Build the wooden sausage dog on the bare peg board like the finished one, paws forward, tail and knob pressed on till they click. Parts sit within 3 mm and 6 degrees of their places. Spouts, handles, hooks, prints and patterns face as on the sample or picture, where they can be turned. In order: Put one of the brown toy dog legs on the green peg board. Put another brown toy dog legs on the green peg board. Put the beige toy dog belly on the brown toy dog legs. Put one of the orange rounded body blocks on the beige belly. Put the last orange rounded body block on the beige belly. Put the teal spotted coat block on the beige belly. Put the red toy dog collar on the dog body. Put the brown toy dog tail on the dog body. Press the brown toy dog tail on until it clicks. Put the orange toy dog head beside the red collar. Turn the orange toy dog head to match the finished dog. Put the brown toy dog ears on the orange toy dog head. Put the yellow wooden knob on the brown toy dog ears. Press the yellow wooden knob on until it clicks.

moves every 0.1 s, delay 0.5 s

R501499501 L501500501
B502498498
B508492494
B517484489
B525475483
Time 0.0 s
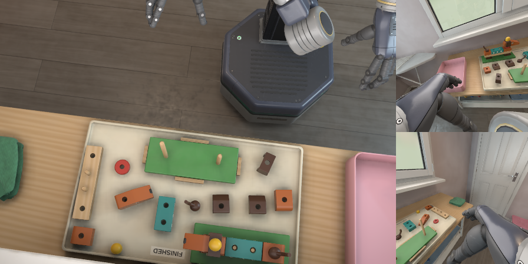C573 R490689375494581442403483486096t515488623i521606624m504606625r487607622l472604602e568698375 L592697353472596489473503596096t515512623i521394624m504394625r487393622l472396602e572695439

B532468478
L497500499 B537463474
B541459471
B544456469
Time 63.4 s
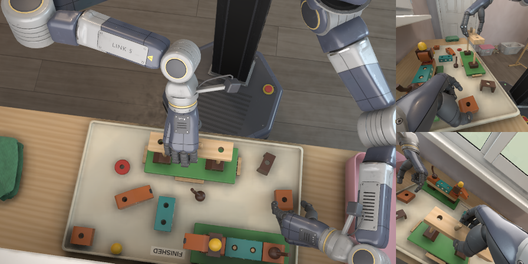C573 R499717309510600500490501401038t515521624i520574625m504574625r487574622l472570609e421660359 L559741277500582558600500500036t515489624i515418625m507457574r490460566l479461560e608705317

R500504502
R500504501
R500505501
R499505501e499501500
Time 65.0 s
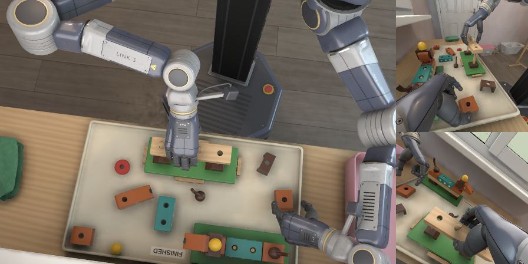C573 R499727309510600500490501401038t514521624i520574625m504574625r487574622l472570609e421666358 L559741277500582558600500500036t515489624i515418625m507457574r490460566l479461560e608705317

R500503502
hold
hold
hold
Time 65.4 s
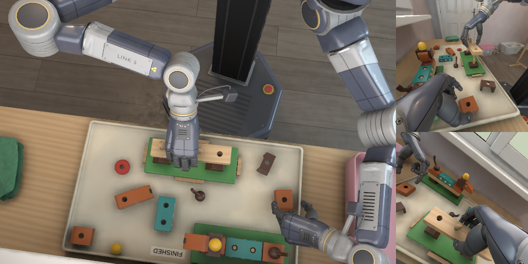C573 R499730309510599500490501401038t515521624i522574626m504574625r487574622l473570609e421667358 L559741277500582558600500500036t515489624i515418625m507457574r490460566l479461560e608705317

R500509501e500504499
R500519501e501509498
R500523501499499500500e499514499
R499521501e500512499
R499516501
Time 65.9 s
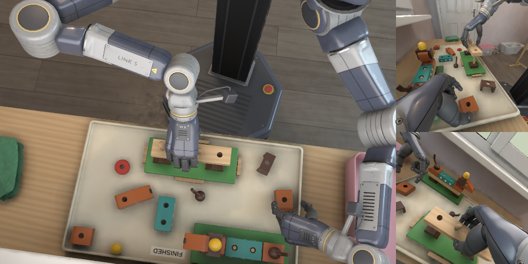C573 R499731309510599499490501401038t515521624i522574626m504574625r487574622l473570609e421668357 L559741277500582558600500500036t515489624i515418625m507457574r490460566l479461560e608705317

R500511501t501521495i499488498m500493498r501497499
R500506501t500507499i500496500m500498500r500499500
R500503501t500499500i500501500m500501500r500501500l500501500
Rt500498500i500502500m500502500r500502500l500503500
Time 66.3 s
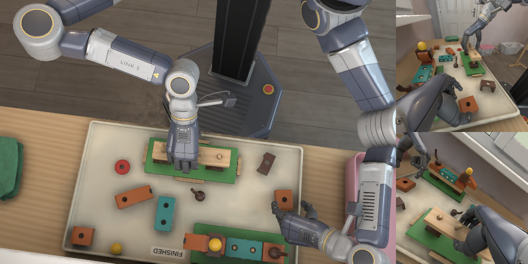C573 R499739309510599499490500400038t515521624i522574626m504574625r487574622l473570609e422673357 L559741277500582558600500500036t515489624i515418625m507457574r490460566l479461560e608704317

Rt500497500i500503500m500503500r500504500l500504500
Rt500497500i500504500m500504500r500505500l500505500
Rt500492500i500507500m500507500r500507500l500512500
Rt500494500i500505500m500505500r500505500
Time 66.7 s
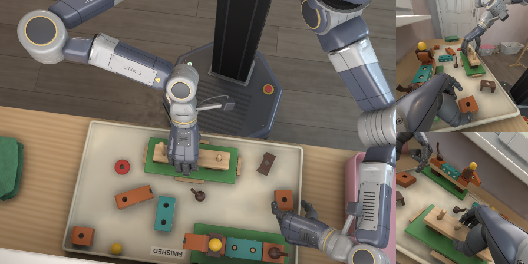C573 R499743309510600499490500400040t515520624i522575626m504575626r488574622l473570609e422675356 L559741277500582558600500500036t515489624i515418625m507457574r490460566l479461560e608704317

hold
R499499501
R498490501i499500500 L499505503
R497479502500500499500 L499513506499500500500
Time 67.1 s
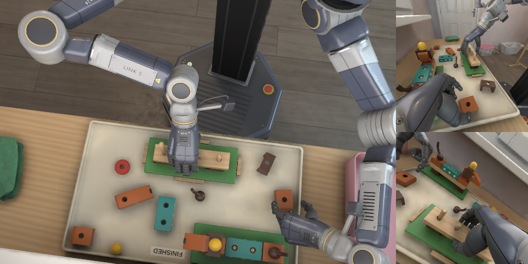C573 R499744309510600499490500400047t515516624i522578626m504579626r487579622l473575609e422675356 L559741277500582558600500500036t515489624i515418625m507457574r490460566l479461560e608704317

R493472503500500495500e487486514 L499517508
R488468504499500490500e476489527 L499518508
R480475506499500486500e468500540 L498515506
R473486509499500483500e463509553 L498511505t500497500i500503500
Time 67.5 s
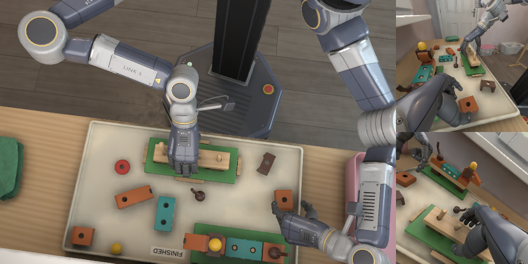C573 R499743309510600499490500400056t515511624i522582626m504582626r487583622l473584609e422674357 L559741277500582558600500500036t515489624i515418625m507457574r490460566l479461560e608705317

R470495511499500483500 L499506503t500494500i500505500
R470499511498500484500 L500503502i500505500
R473500510498500486500 Lt500496500i500505500
R477501508499500490500 Lt500497500i500505500
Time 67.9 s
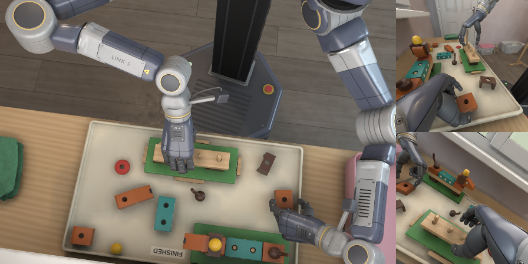C573 R496731310520598498491500400057t515511624i521582626m504582626r487583622l473585609e412671368 L559749280500582557600500500036t515489624i515418625m507457574r490460566l479461560e608710320

R486501505500500494500 Lt500497500i500505500
L500500501t500496500i500505500
Lt500495499
L500499501t501487498i502512498m500500497r500500497l500500498
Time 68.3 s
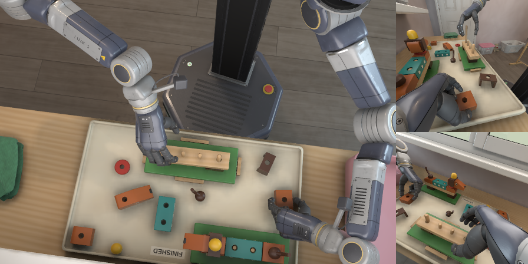C573 R484728314543590496490500400057t515511624i521582626m504582626r487583622l473585609e401677393 L559752280500582557600500500029t515484624i515422625m507457574r490460566l479461560e608710321

L500490502500499500500t502479495i503520495l501500497
L499480502500497500500m500500497
L497475503499492500500t501478495i502522494m500500497r500500497l501499497
L494475506500487500500m500500497e516502513
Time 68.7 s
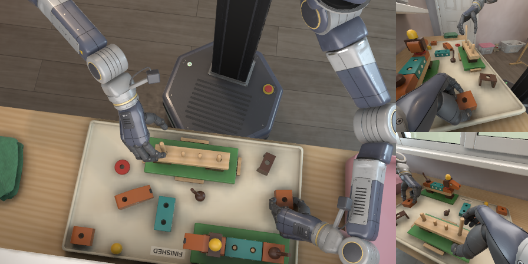C573 R479728315551586495490500400057t515511624i521582626m504582626r487583622l473585609e399678399 L559752280500582557600500500026t515482624i515426625m507457574r490460566l479461560e608710321

Re500495498 L492476508500484501500m500500497r500500497l500500498
L490478508500483500500m500500497r500500497l500500498
L489479509500482500500
L488480510500482500500m500500497r500499497l500499498
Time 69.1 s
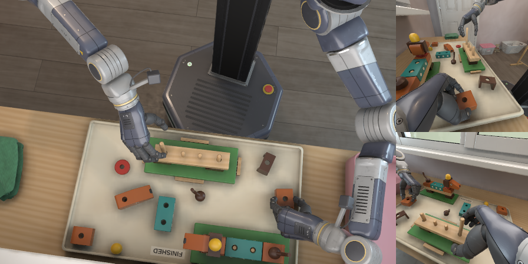C573 R479728315550586495490500400057t515511624i521582626m504582626r487583622l473585609e399678399 L558746281498582557600500504023t515480624i516427625m507457571r490460563l479461557e611710322

L486482510500482501500
L484484511500482501500
L484486512500482500500m500499498r499499499l500499499e506509517
L483488513501482500500e506508516
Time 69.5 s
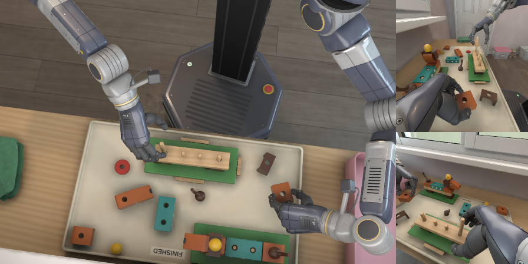C573 R479728315550586495490500400057t515511624i521582626m504582626r487583622l473585609e399677399 L554736284485582555596500528023t515480624i514427625m507457567r491460559l479460554e617713330

L481490514501482501500
R500499501 L480491514500483501500m500499499r500499499l500500499
L481493514500483500500
L480495515500482500500
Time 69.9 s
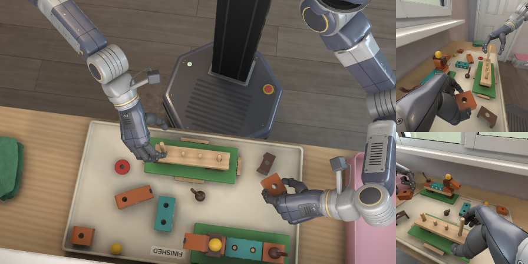C573 R479728315550586495490500400057t515511624i521582626m504582626r487583622l473585609e399677399 L547729288470582548585500553023t515480624i514427625m507457565r491459557l479459552e621718338

L480495515500482500500
L479496515500483500500
L479498515500482500500e495505502
L479499515501482500500
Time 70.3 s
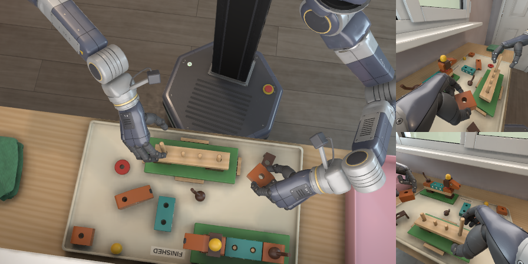C573 R479728315550586495490500400057t515511624i521582626m504582626r487583622l473585609e399677399 L538725293458582538568501574024t515480624i514427625m507455563r490458556l478458551e621722345

L480500515501483500500
L481501514500484500500
L482502512499486500500
L484503511500489500500
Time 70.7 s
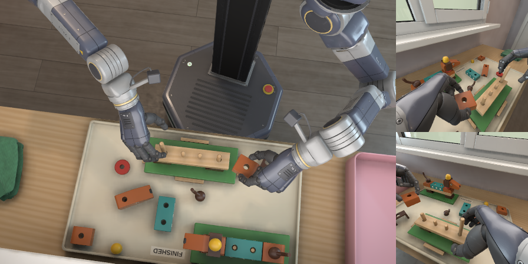C573 R479728315550586495490500400057t515511624i521582626m504582626r487583622l473585609e399677399 L529723299449582525545501589024t515480624i514427625m507455563r490458556l478459551e619726348

L490502508500493500500
hold
hold
L501500500
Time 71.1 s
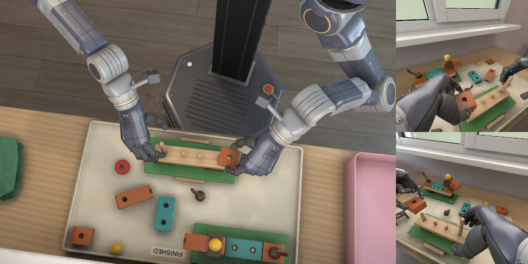C573 R479728315550586495490500400057t515511624i521582626m504582626r487583622l473585609e399677399 L520724304444582512522500598024t515480624i514427625m507455563r490458556l478459551e613730345

hold
hold
L501500500500500501500
L501501500500500502500
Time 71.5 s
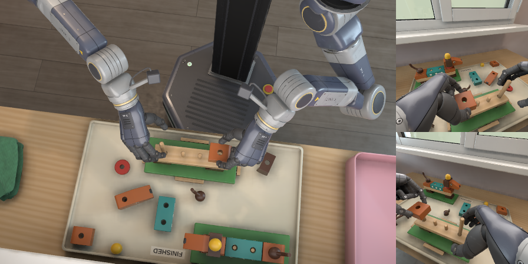C573 R479728315550586495490500400057t515511624i521582626m504582626r487583622l473585609e399677399 L516725307443582507513501599024t515480624i514427625m507455563r490458556l478459551e609731344

L500502500500500502500
L500503500
L501505501
L501505501
L500505501
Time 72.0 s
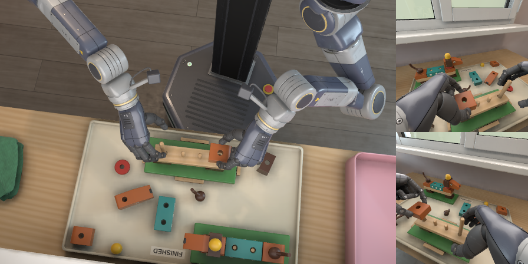C573 R479728315550586495490500400057t515511624i521582626m504582626r487583622l473585609e399677399 L516725306443582507513500599024t515480624i514427625m507455563r490458556l478459551e610732346

L500505501
hold
hold
hold
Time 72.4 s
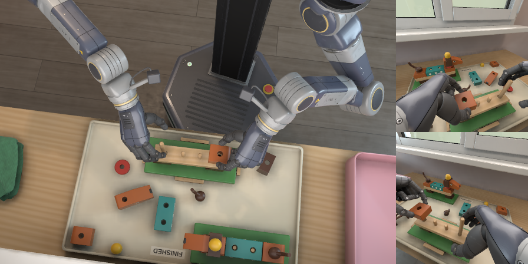C573 R479728315550586495490500400057t515511624i521582626m504582626r487583622l473585609e399677399 L516727306442581507513501599024t515480624i514427625m507455563r490458556l478459551e610734349

hold
hold
L502500500
hold
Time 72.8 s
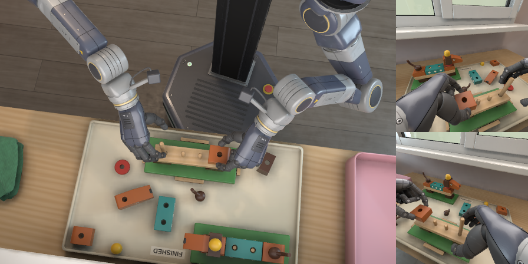C573 R479728315550586495490500400057t515511624i521582626m504582626r487583622l473585609e399677399 L516728306442581507513501599024t515480624i514427625m507455563r490458556l478459551e610734350

hold
hold
L500509501e502501508
L500517501
L500516502
